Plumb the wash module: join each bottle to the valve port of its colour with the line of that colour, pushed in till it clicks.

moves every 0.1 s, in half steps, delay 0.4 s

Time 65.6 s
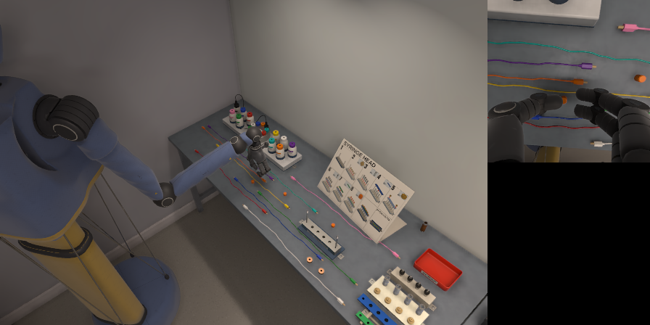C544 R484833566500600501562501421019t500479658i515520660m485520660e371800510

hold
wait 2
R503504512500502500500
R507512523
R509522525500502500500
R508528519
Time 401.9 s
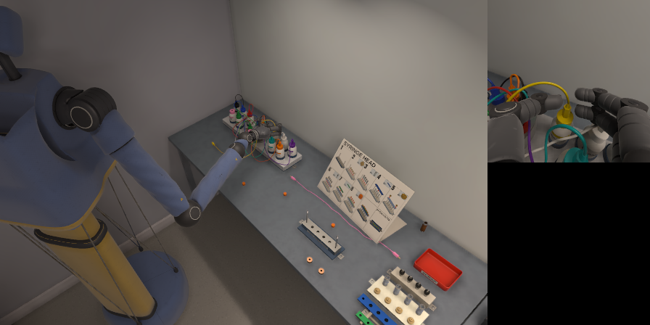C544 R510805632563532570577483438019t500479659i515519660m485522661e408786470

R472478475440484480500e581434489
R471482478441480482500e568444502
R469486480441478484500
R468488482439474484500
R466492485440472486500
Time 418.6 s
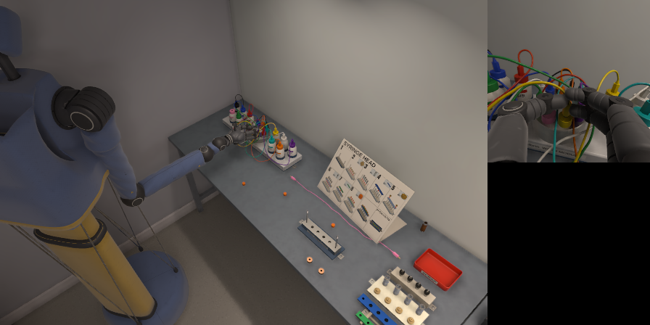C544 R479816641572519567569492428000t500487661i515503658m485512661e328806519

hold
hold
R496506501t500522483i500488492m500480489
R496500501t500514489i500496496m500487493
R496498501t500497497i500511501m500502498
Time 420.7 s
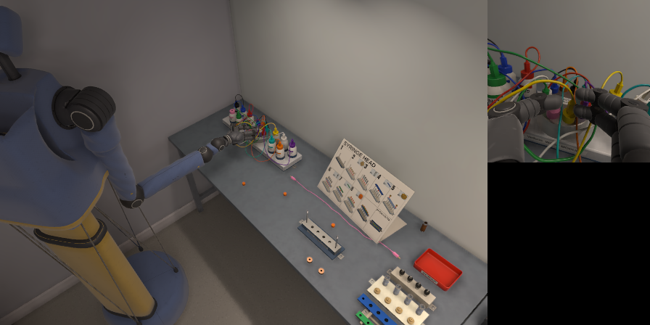C544 R474816640567523571574489434019t500478658i515519660m485519660e328806513

R540474391475486526500
R544476392469486517500
R548476391465484510500
R551476393462482502500
R551478395461480500500
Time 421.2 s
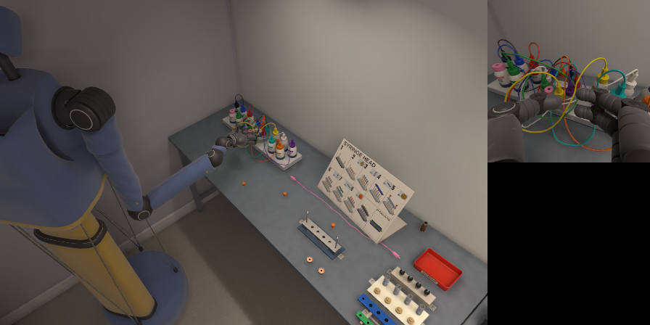C544 R477810618547549574583505444020t500478658i515520660m485520660e348807494

R551478397461478498500
R552480399460476496500
R554480400462474494500
R553482403462472494500e635406422
R550482409464474495500e630390409
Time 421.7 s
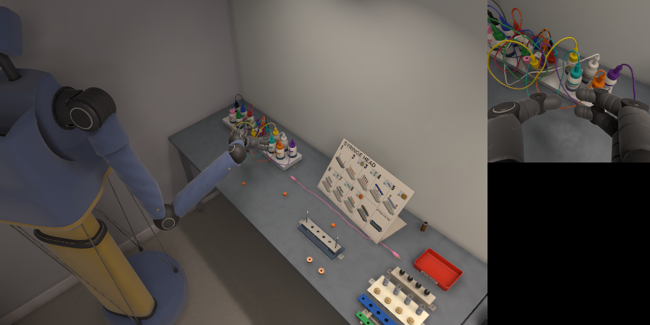C544 R490806590536572560590489459020t500478658i515520660m485520660e386797474

R549482414469474497500e622376402
R551486413469474497500e609370407
R554486409469472497500e597368420
R557484406469470499500e584372435
R559486405471470498500e573378449
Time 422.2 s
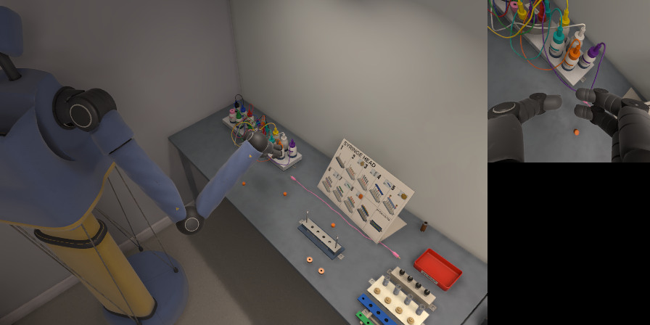C544 R504802564529586542596474487020t500478658i515520660m485520660e419771450

R562488407471470500500e565384459
R562490407474470502500e558394473
R566490406476472503500e552402483
R566494406478474505500e545410492
R568494406478476505500e546416502
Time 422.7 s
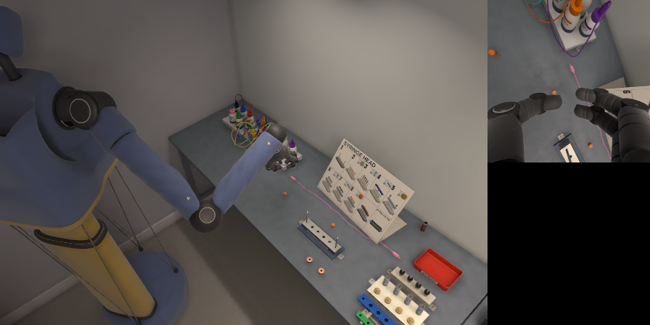C544 R520800539521595524594473522020t500478658i515520660m485520660e440738433

R568496410481476506500e543422511
R569496411483480508500e544430523
R569498411486482509500e546434533
R566500418488486511500e547428539
R559500430491490508500e548428543
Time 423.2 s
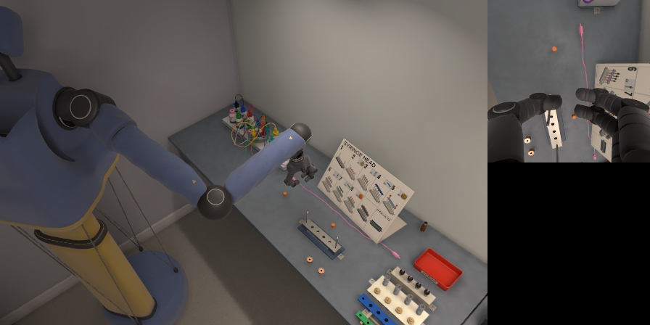C544 R539800513512599509586485549020t500478658i515520660m485520660e452714430

R545500445493494506500e538446543
R532500458495496505500e530466543
R517498476
hold
hold
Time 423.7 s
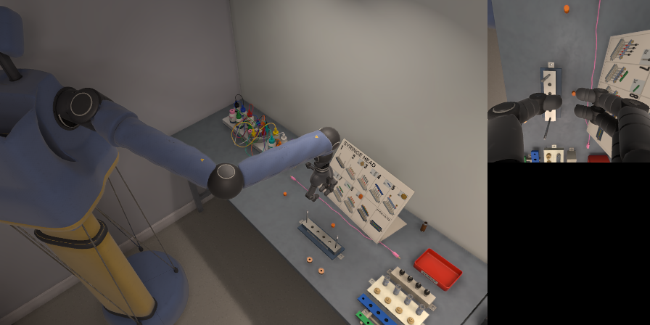C544 R557801492501600501580499561020t500478658i515520660m485520660e462697438

R496496501
hold
hold
B498497500
B495493500
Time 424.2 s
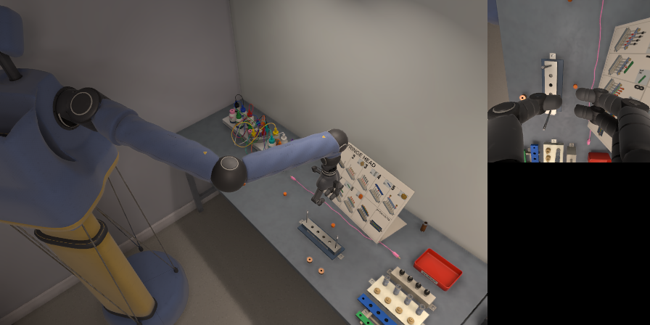C544 R559800490501600500579500561020t500478658i515520660m485520660e464695440

B492489500
B489485500
B486481500
B483477499
B480474499
B478471500
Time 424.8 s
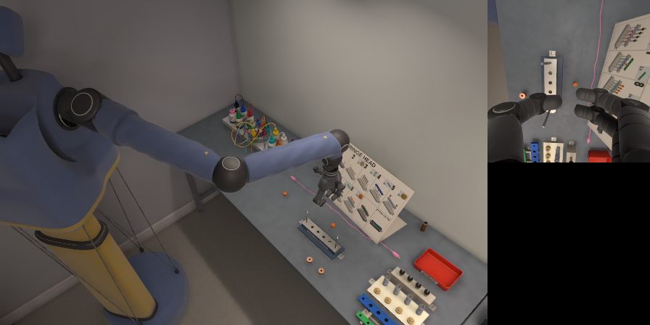C544 R563801486501600500579500561020t500478658i515520660m485520660e468695436

B477469500
B475467499
B474466499
B474464499
B474465499
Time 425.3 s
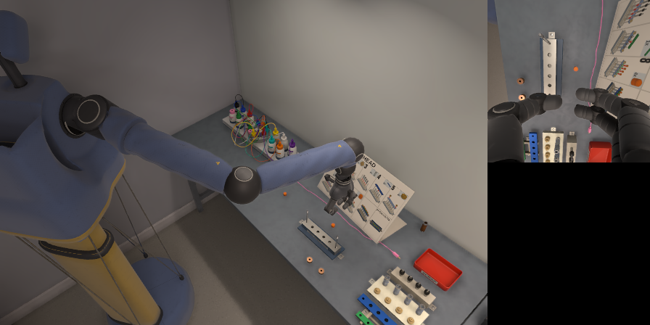C544 R575800471501600500579500561020t500478658i515520660m485520660e479695422

B474465499
R494496499 B475466499
B476468499
B478471500
B480473500
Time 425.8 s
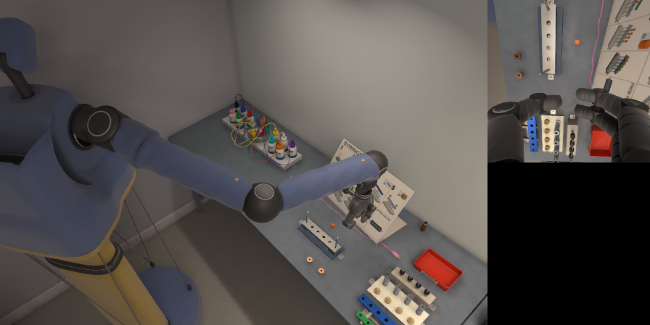C544 R590801452501600500580500560020t500478658i515520660m485520660e494695403

B481475499
B484479499
B487483500
B491487500
B494491500
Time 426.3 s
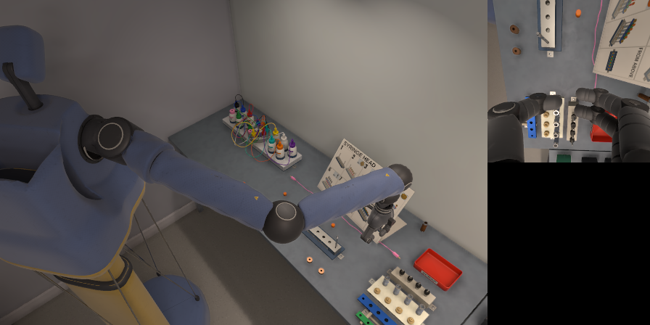C544 R601800438501600500580499560020t500478658i515520660m485520660e506695387

hold
hold
hold
hold
hold
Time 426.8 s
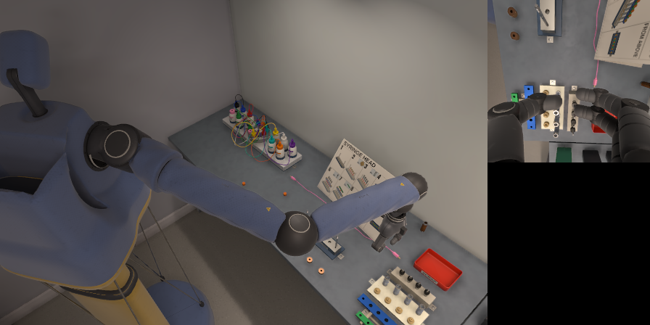C544 R607801430501600500580499560020t500478658i515520660m485520660e511695381

R508494500502500491500
R520488506504500483500
R533482509505500468500
R549476518509502455500e454552449
R559472518511504445500e441578445
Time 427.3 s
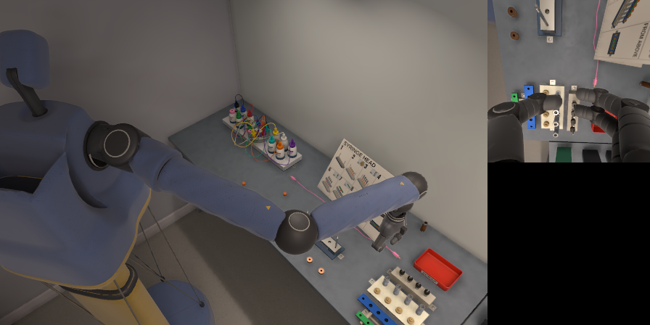C544 R608800431501600500580499560020t500478658i515520660m485520660e511696380

R568470520511506438500e435578446
R571470515509514439500e441562455
R570468510507522439500e454550469
R561476497504534450500
R550490483501546467500
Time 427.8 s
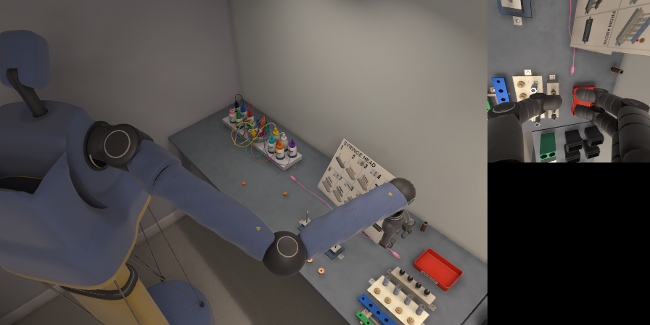C544 R622795435537593506574466558020t500478658i515520660m485520660e498709366

R526512486501540496500
R503532493500528518500
R488540501497518535500
R471536508498504547500
R457536518500488557500
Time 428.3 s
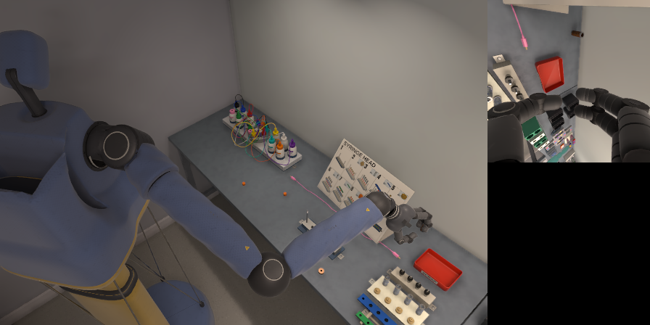C544 R639790434570571492569437536020t500478658i515520660m485520660e494719367

R445548518502476557500
R445558518503474551500
R454560514505476540500
R468552513504480530500
R472550510505482523500
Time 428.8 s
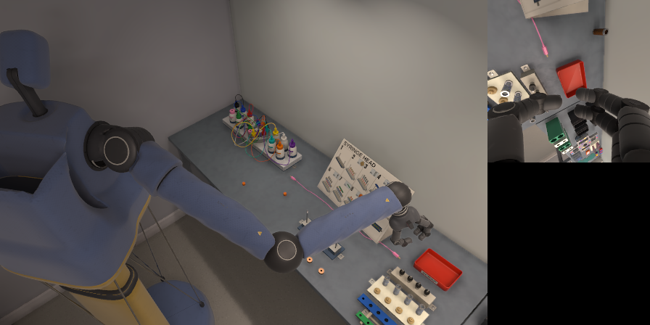C544 R633802436538592489588468534020t500478658i515520660m485520660e507719388

R480542511504486518500
R490532510503492512500
R496522509502494508500
R493522508503494505500
R494522510503496505500
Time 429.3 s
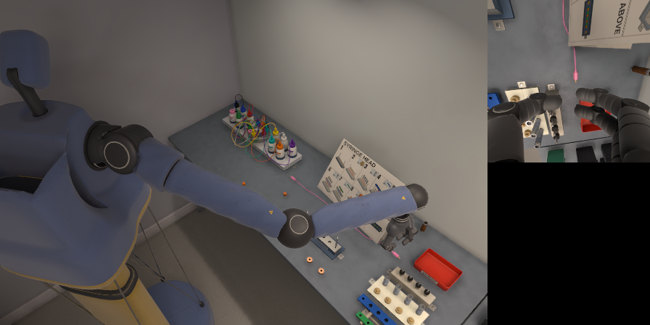C544 R623819439510599497586493551020t500478658i515520660m485520660e514717403

R496522509501496506500
R498518509501496504500
R497516507500496502500
R497514507
R500512508502498500500
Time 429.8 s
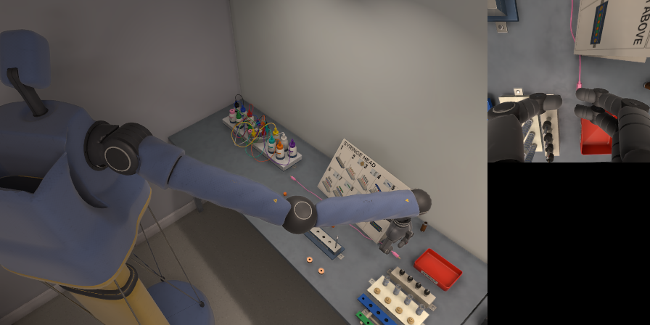C544 R623828443502600499583499556020t500478658i515520660m485520660e518717417

R500510508e512494575
R500508508e512488573
R496512509500498500500e513482571
R500512510e511480561
R497516515e503498532
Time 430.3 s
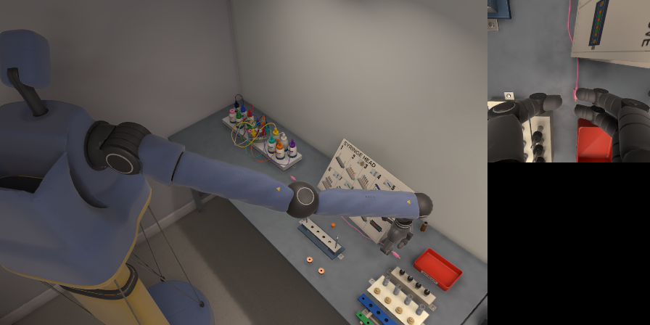C544 R625833445500600500581500558020t500478658i515520660m485520660e520716430

R494508510e495512507
Re496512501
R491492498500500498500
hold
hold
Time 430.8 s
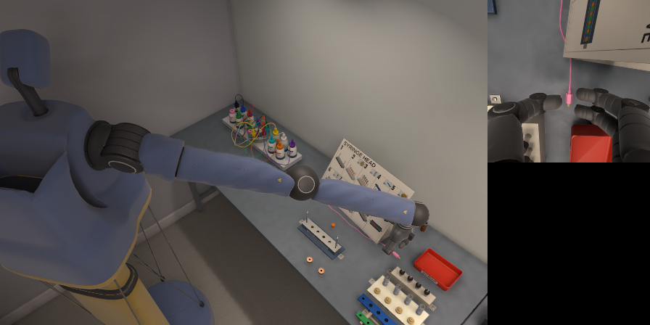C544 R628839448499600500581501559020t500478658i515520660m485520660e522714440

hold
R487508497e490522494
R489524496499502496500e486536491
R489532496e485540495
R490528500e486534501
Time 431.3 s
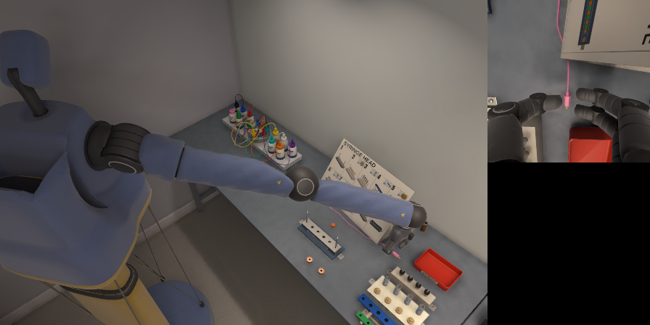C544 R628839448499600500581501559020t500478658i515520660m485520660e522714440

R490520500e488526503
R490510500e493518504
hold
R491494498
hold
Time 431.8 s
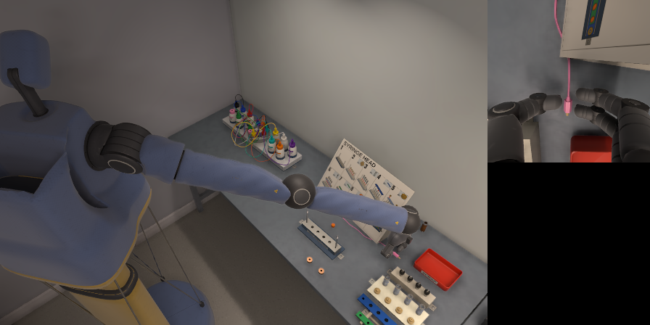C544 R628847448500600500581500558020t500478658i515520660m485520660e518722438

Rt500504500i500496500m500496500
Rt500505500i500495500m500495500e496508501
Ri500495500m500495500
Rt500503500i500495500m500495500
Rt500503500i500495500m500495500
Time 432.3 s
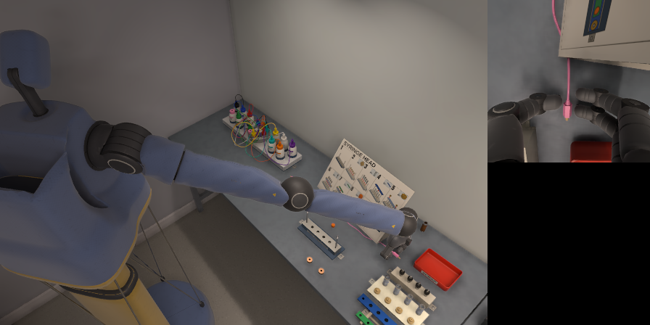C544 R628848448500600500581500558019t500478658i515520660m485520660e518724438

R490492500t500498500i500495500m500499500
Rt500498500i500495500m500501500
Rt500499500i500498500m500499500
Rt500504498i500499498m500496498
Rt500505498i500499498e496508501
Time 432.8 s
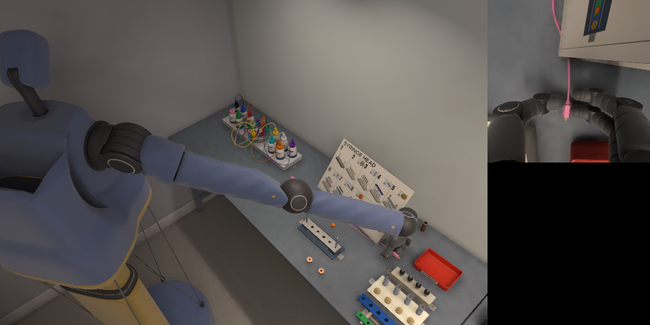C544 R628848448500600500581500558007t500484659i515512660m485513660e517725437

Rt500503499i500498499m500498499
Rt500503499i500498500m500498499e494512501
Ri500497500m500497499
Rt500504498e495510503
R492492500i500497499m500496499
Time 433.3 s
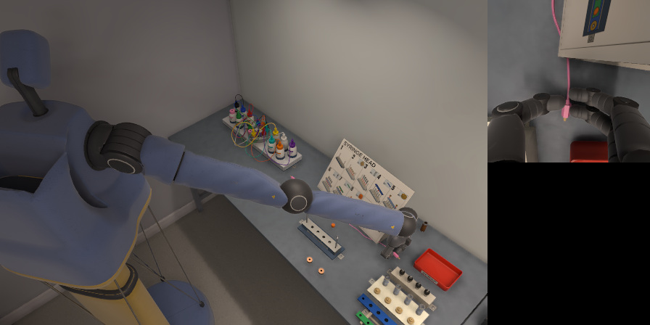C544 R628849448500600500581500558004t500484658i515509659m485512660e516727436

Rt500505498i500497499
Rt500506497i500496498m500495498
Rm500494498
Rt500507496i500496498
Ri500496498m500493497
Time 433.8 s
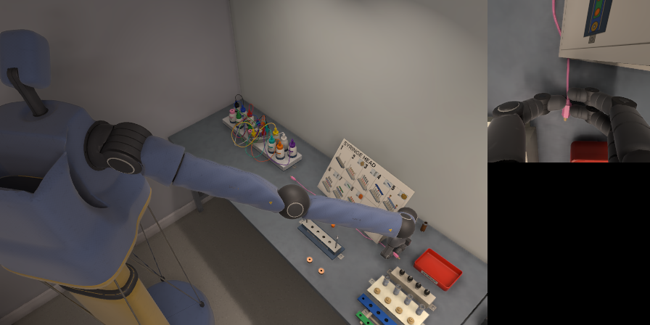C544 R628848448500600500581500558003t500484658i515507659m485512660e514730435

Rt500508496i500495498
R489492498t500509496m500492497
R487492497t500509495i500495497
Rt500510494i500494497m500491496
hold
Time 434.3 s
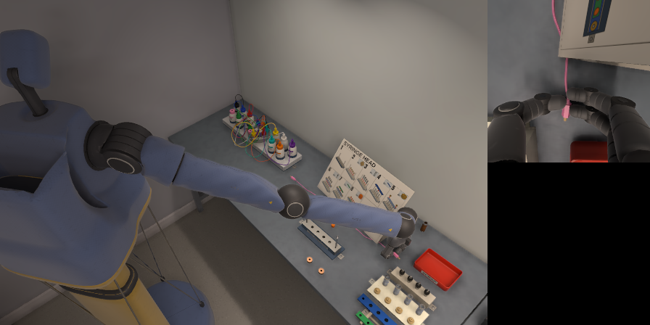C544 R628848448500600500581500558001t500485658i515505659m485512660e514730435

R492492500
Rt500512493i500493496m500490495
R489492498
R487490497t500513492m500489495
R485490495
